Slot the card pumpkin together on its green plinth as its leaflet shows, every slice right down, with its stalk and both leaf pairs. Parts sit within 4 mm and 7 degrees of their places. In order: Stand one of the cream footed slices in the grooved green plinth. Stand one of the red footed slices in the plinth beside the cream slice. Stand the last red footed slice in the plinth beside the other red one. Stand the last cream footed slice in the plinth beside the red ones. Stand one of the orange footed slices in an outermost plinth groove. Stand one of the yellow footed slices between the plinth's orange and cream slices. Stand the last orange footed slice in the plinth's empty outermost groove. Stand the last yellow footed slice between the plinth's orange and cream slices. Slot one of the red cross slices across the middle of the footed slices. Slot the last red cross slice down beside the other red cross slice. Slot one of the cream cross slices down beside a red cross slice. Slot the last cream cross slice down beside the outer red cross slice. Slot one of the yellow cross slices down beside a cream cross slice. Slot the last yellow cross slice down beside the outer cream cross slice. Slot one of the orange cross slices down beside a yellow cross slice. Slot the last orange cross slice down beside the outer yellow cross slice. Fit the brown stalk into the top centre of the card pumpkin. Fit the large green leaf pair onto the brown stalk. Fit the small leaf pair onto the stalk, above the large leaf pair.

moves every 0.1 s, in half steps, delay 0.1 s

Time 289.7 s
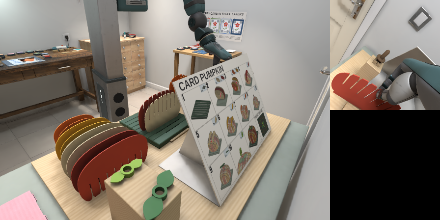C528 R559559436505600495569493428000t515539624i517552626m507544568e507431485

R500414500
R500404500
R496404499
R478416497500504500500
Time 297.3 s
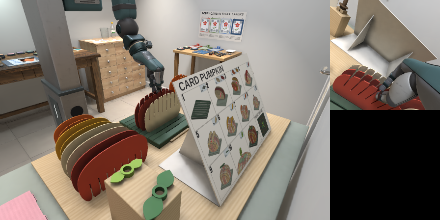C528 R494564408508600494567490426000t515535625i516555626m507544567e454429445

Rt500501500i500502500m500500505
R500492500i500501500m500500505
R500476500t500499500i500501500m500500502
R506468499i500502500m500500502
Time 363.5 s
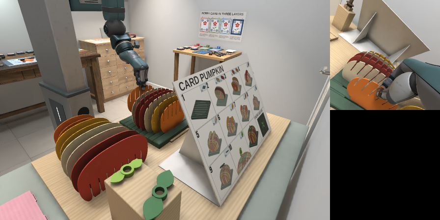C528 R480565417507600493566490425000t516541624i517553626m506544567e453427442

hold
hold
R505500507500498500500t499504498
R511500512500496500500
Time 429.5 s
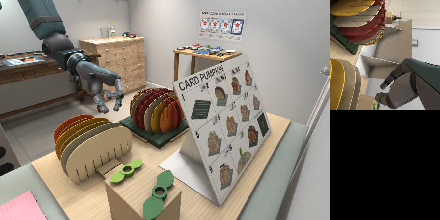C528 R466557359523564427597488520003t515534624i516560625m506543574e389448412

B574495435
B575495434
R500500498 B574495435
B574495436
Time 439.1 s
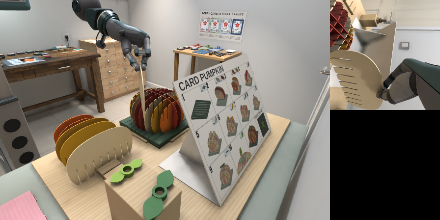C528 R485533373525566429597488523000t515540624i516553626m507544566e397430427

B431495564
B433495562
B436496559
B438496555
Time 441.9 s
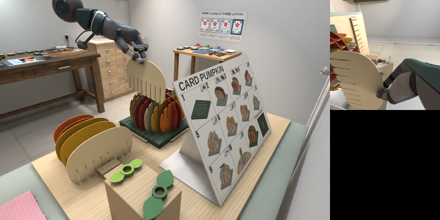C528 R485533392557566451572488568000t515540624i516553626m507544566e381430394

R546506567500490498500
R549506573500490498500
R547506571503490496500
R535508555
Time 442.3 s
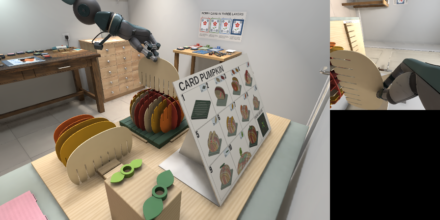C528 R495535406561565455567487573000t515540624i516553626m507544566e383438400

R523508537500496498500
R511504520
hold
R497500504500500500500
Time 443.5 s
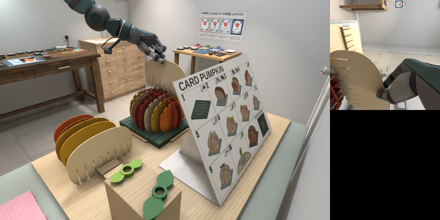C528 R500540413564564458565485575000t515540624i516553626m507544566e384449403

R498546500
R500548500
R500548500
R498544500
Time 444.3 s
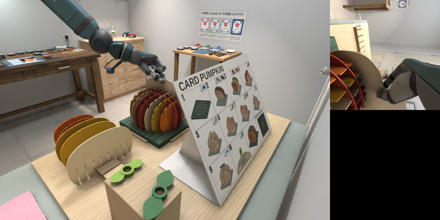C528 R500556412564564457565485575000t515540624i516553626m507544566e384464403

hold
R500518500
R500534502
R500540502
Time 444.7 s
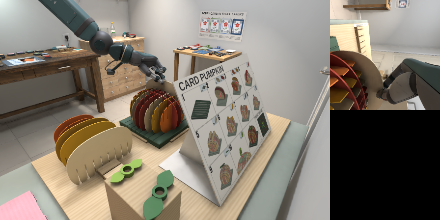C528 R499558412564564457565485575000t515540624i516553626m507544566e384466403

R500536502
R498524500
hold
hold
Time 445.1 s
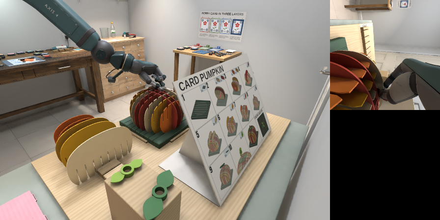C528 R500564412564564458565485575000t515541624i516553626m507544566e382475403

hold
Rt502504499i501496499
Rt500501500i500499500
Rt500499500i500501500
Rt500496500i499503500
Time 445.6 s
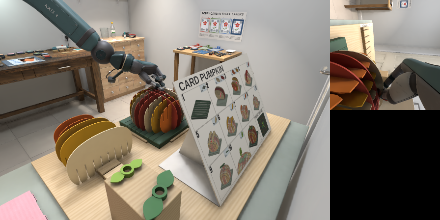C528 R500564413564564458565485575000t515540624i516554626m507544566e382475403

Rt500495500i499504500
R500500500
hold
Ri500501499
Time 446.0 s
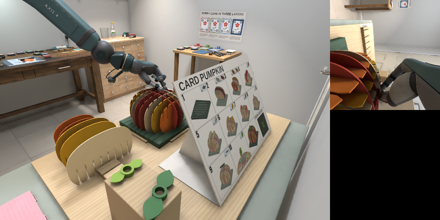C528 R500564413564564458565485575000t514537624i516557626m507544566e382475403

Rt501498500
hold
R500496500t502496500i500502500m500500502
R500482500m500498504
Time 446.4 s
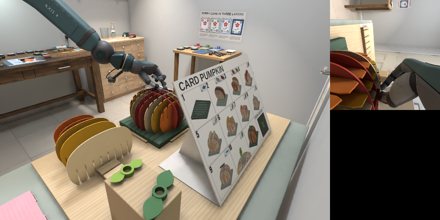C528 R500564413564564458565485575000t514536624i516558625m507545566e382475403

R497468492t502495500m500499504
R484472466500504500500t501499500m500500505
R472484438500508502500t500501500m500500502
R465492417498512502500m500500502
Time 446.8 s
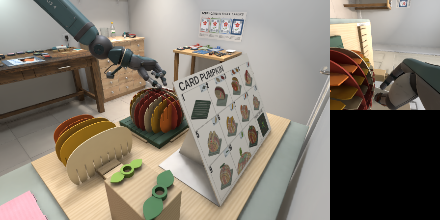C528 R498560410564564457566485574004t516532624i516559625m507543571e384467402

R460494406498512502500m500500502
R458494404498514502500
R462494408498514502500
R471496428498510502500
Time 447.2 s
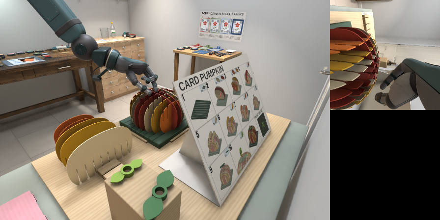C528 R490558391559564450572486568003t516533624i516560625m507543574e385456394

R481496449498508502500
R490498472
R495500489
hold
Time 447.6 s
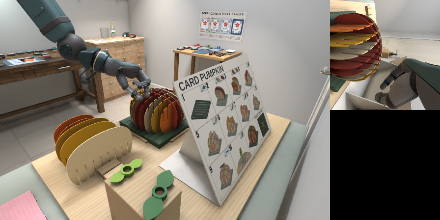C528 R485557380556564447576488564003t516534624i516560625m507543574e385453389

hold
hold
hold
B501500499
B505500495
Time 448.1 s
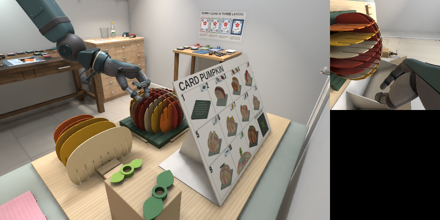C528 R485558379555564446576488564003t516534624i516560625m507543574e385453389

B511500490
B517500485
B522500480
R500500500 B527499475
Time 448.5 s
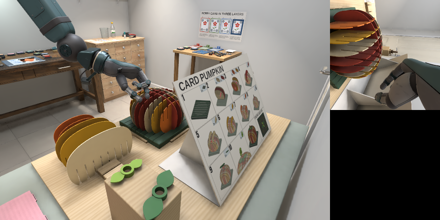C528 R485558378553564445578488561003t516534624i516560625m507543574e385453391

B532499471
B536499468
B541499463
R500500500 B546498458
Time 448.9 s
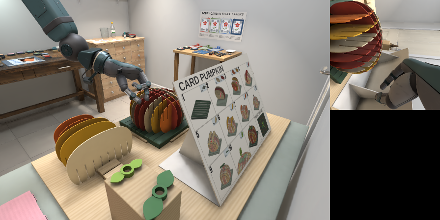C528 R485558374547564439584488552003t516534624i516560625m507543574e387453399

B550498454
R500500500 B554498451
B557497447
B561497443
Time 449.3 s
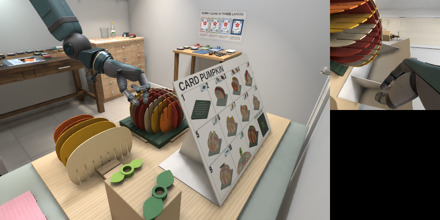C528 R484558370539564434590488541003t516534624i516560625m507543574e389453406

B564496442
R502500500 B566496439
B569496437
B571496436
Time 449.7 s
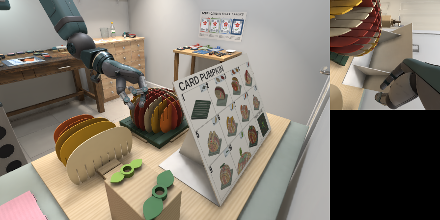C528 R482557364524564427597488521003t516534624i516560625m507543574e397453420

R500500500 B572495434
B573495432
B574495433
B574495433
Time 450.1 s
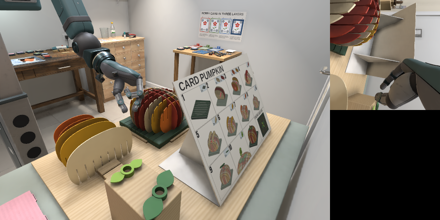C528 R478557359511564424599488504003t516534624i516560625m507543574e404453428

B574495432
B574495433
B573495434
B572495435
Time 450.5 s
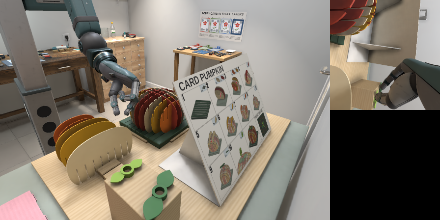C528 R473557354493564423597488481003t516534624i516560625m507543574e418453439

B570495436
B568495438
B566496441
B563496445
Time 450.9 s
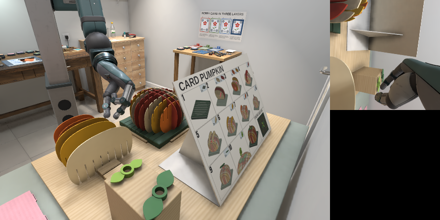C528 R468557351478564426592488462003t516534624i516560625m507543574e431453445

B560496446
B556496449
B553497454
B549497459
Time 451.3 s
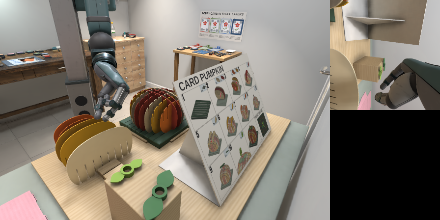C528 R463557349467564430585488449003t516534624i516560625m507543574e439453447

B544498463
R500500500 B540498468
B536499472
B530499476
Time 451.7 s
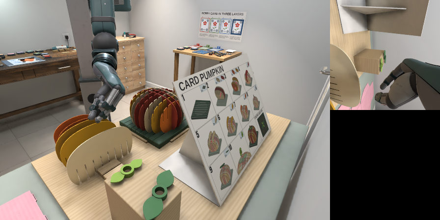C528 R460557348459564435578488439003t516534624i516560625m507543574e448453448

R500500500 B525499480
R498500500 B520499485
R500500500 B515500490
B510500494
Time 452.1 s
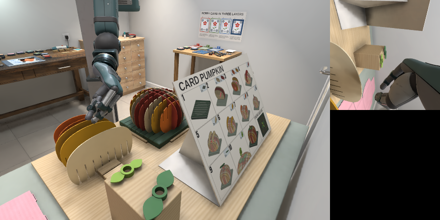C528 R459557348455564438574488434003t516534624i516560625m507543574e454453449

hold
hold
hold
hold
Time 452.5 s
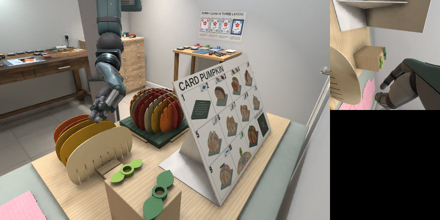C528 R460557348455564438574488434003t516534624i516560625m507543574e455453449

hold
hold
hold
hold
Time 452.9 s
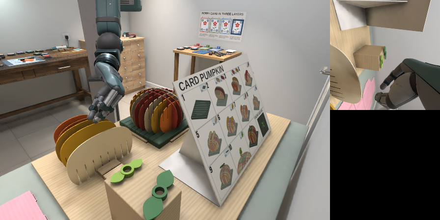C528 R459557348455564438574488434003t516534624i516560625m507543574e455453449

hold
hold
R503514506500500498500
R506530513
R509544511500500498500
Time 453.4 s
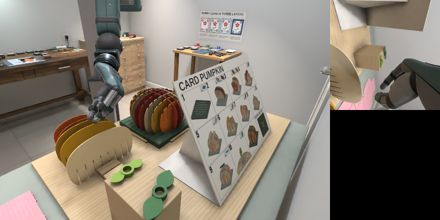C528 R459560349455564438574487433003t516534624i516560625m507543574e455455449

R507552509
R505548507
R502536502
R502520500
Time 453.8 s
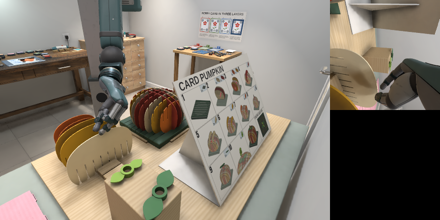C528 R460569350456565438574487434003t516534624i516560625m507543574e456462449

hold
hold
Rt499504500i500496500
hold
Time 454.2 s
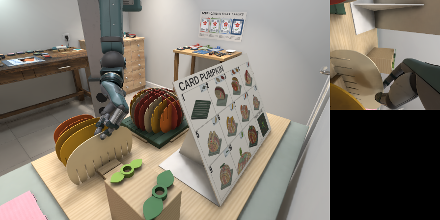C528 R461571350456565438574487434002t515534624i516559625m507543574e456465449

Rt500504500i501495500
Rt500504500i500495500
Rt500504500i500495500
Rt500504500
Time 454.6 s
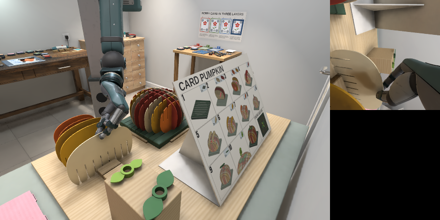C528 R461571350456565438574487434000t515539624i516554626m507543574e456465449

Rt500501500
Rt501504498i501494497m500500498
Ri501494498m500500497
Rt501507498i501493498m500500497
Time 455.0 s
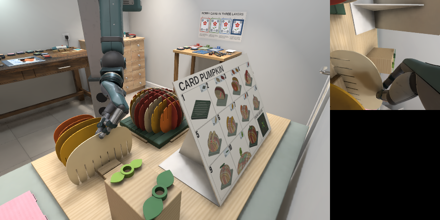C528 R461571350456565438574487434000t515539624i517552625m507544572e456465449

Rm500500497
Rm500500497
Rm500500497
R500498500
R500484500
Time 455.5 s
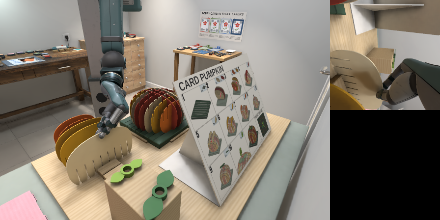C528 R461571350456565438574487434000t515539625i517552626m507544569e456465449

R500466500
R500448500
R500442502
R498426500
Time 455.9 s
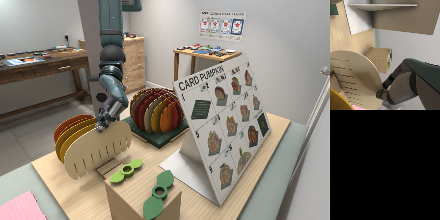C528 R461565350456565438574487434000t515539625i517552626m507544568e456458449

R498410500
R498400500
R502400500
R525418497502496500500
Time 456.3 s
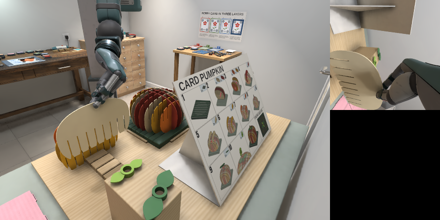C528 R461546350456565438574487434000t515539625i517552626m507544568e456441450

R547442494504492503500
R551470493502492502500
R543490494502492502500
R527500498
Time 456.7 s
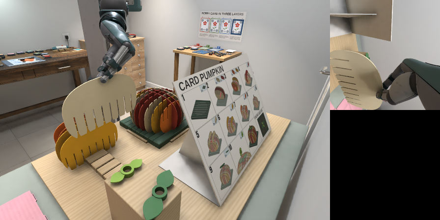C528 R470533350458565436577488438000t515539625i517551626m507544568e460431454

hold
hold
hold
B499500501
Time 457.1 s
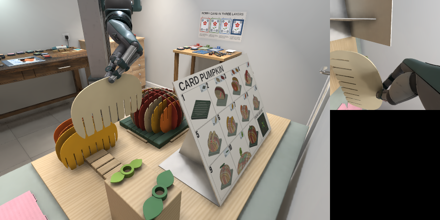C528 R472533349459565436578489439000t515539625i517551626m507544568e460431454

B495500504
B490500508
B485500513
B480500517
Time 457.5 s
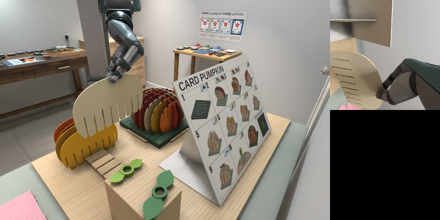C528 R473533350460565436579489440000t515539625i517551626m507544568e459431454

B475500522
R502500500 B470499526
B465499530
B461499532
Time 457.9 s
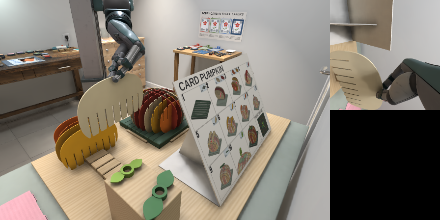C528 R475533351465565433584489446000t515539625i517552626m507544568e452431454

B456499536
B452498542
B448498546
R500498500t501507498i501495499m500501499 B445498548
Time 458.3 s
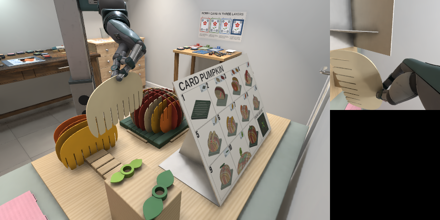C528 R476533354473565429589489456000t515539625i517551626m507544568e441431453

B441497550
R500500500 B438497554
B436497555
B433496558
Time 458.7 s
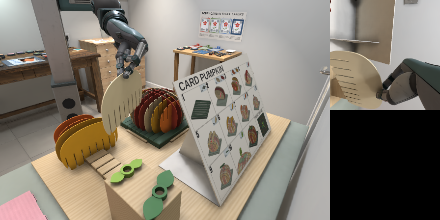C528 R478533357484565426595489471000t515539625i517551626m507545567e428431449

B430496561
R500500500 B429496561
B428496562
B427495563
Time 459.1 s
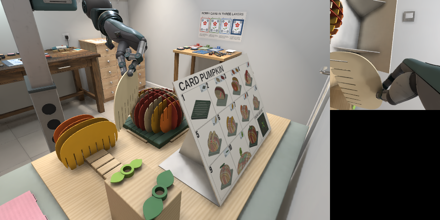C528 R480533361497565424598489486000t515539625i517551626m507545567e417431445

R502500500500500500500 B425495564
B425495564
B425495563
B425495563
